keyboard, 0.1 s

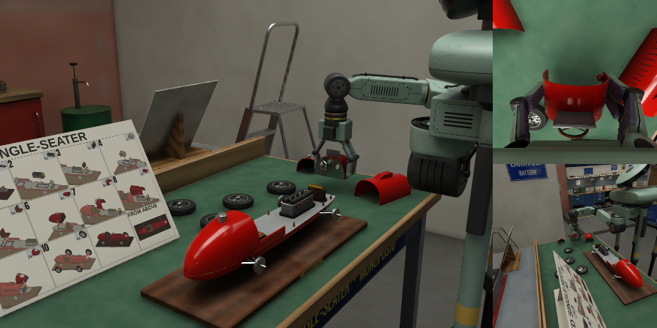R 250 451 1434, 0 100 1, 82 1 -58, 95. Base. Camera 508, 0 29 96, 100 1 0

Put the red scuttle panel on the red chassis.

> a9 r9 s18 x10
